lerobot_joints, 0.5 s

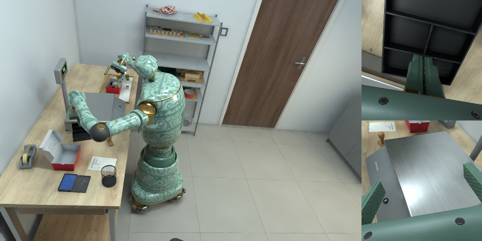R joints 40 54 2 125 -92 92 -75, 433 -198 262, 18 90 -40, 95 -6 31, 110. L joints 113 59 -89 111 -120 116 -51, 488 280 161, 2 -4 -100, 90 44 -1, 1. Torso joints 221. Base. Camera -72 1381 1157, -3 -80 -60, -99 -8 15
{"right_j1.pos": 40.5, "right_j2.pos": 54.1, "right_j3.pos": 2.4, "right_j4.pos": 125.3, "right_j5.pos": -92.1, "right_j6.pos": 91.9, "right_j7.pos": -75.0, "right_grip.pos": 100, "left_j1.pos": 112.9, "left_j2.pos": 59.3, "left_j3.pos": -88.6, "left_j4.pos": 110.6, "left_j5.pos": -120.1, "left_j6.pos": 116.2, "left_j7.pos": -50.7, "left_grip.pos": 1, "t1.pos": 220.8, "forward.pos": 0.0, "left.pos": 0.0, "turn_left.pos": 0.0}

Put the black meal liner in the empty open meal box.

{"right_j1.pos": 40.3, "right_j2.pos": 54.2, "right_j3.pos": 2.6, "right_j4.pos": 125.2, "right_j5.pos": -92.0, "right_j6.pos": 91.9, "right_j7.pos": -75.2, "right_grip.pos": 100, "left_j1.pos": 112.9, "left_j2.pos": 59.1, "left_j3.pos": -88.6, "left_j4.pos": 110.5, "left_j5.pos": -120.1, "left_j6.pos": 116.2, "left_j7.pos": -50.7, "left_grip.pos": 2, "t1.pos": 220.8, "forward.pos": 8.7, "left.pos": 37.5, "turn_left.pos": -0.9}
